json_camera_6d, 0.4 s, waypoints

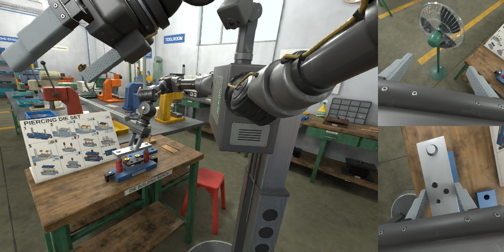R -290 110 938, -35 94 -4, -72 -24 65, 54. L -169 -79 243, -83 54 13, 7 -14 99, 110. Base. Camera 536, 6 -95 -29
{"right": {"position": [-0.290, 0.110, 0.938], "rotation": [-0.596, -0.254, -0.762, -0.724, -0.240, 0.646], "gripper": 0.054}, "left": {"position": [-0.169, -0.079, 0.243], "rotation": [-0.547, -0.833, -0.081, 0.066, -0.140, 0.988], "gripper": 0.110}, "base": [0.000, 0.000, 0.000]}

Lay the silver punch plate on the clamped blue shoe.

{"right": {"position": [-0.290, 0.118, 0.940], "rotation": [-0.592, -0.247, -0.768, -0.730, -0.240, 0.640], "gripper": 0.044}, "left": {"position": [-0.169, -0.079, 0.243], "rotation": [-0.547, -0.833, -0.082, 0.066, -0.140, 0.988], "gripper": 0.110}, "base": [0.000, 0.000, 0.000]}
